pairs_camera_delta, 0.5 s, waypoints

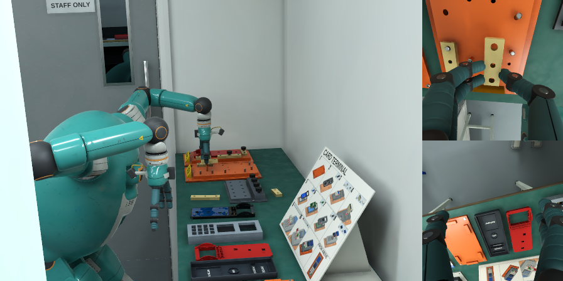R -138 200 1431, 4 96 27, 12 -27 96, 126, tips 0 -75 146, 12 74 147, -12 74 147. L -22 80 2244, 5 96 29, 8 28 -96, 17, tips 0 17 144, 12 -17 146, -12 -18 146. Base. Camera 720, -4 -97 -25

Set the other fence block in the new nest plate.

R: position x=+0 y=+0 z=+0 | L: position x=+1 y=+1 z=+10 rotation rx=+0.4 ry=+0.3 rz=+0.0 grip=-15 thumb thumb_x=+0 thumb_y=-31 thumb_z=-18 index index_x=+0 index_y=+27 index_z=-13 middle middle_x=+0 middle_y=+25 middle_z=-12
